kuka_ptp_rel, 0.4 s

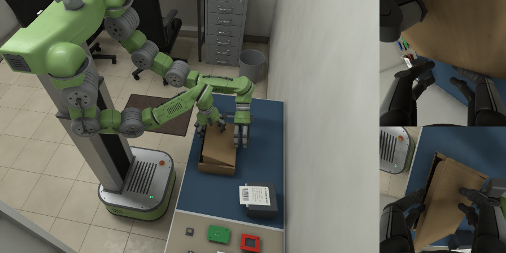R joints -21 -12 71 60 53 -138 49, 507 -30 112, 16 7 -98, 89 42 18, 65, tips 19 -41 146, 18 40 146, -18 40 147, -18 -45 147. L joints -8 29 24 45 74 -101 -56, 646 -55 75, 10 -70 -71, 15 71 -68, 32, tips 18 25 147, 18 -24 147, -18 -24 147, -18 23 146. Torso joints 685. Base. Camera 607 -771 1091, -16 60 -79, 98 21 -5

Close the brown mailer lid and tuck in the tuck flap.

R: PTP_REL {A1 -0.04, A2 -1.78, A3 -1.18, A4 2.62, A5 -1.45, A6 2.33, A7 -1.67}
R: GRIP(64.9)
R: SET_ring({ring_x 0.0, ring_y 3.7, ring_z 0.1})
L: GRIP(31.7)
L: SET_thumb({thumb_x 0.8, thumb_y -0.4, thumb_z -1.0})
